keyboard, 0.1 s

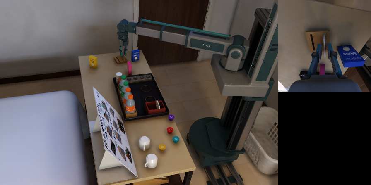R -76 1166 1784, 0 100 0, 91 0 41, 17. Base. Camera 1225, 2 66 75, 100 -4 0

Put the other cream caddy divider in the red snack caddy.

> x16
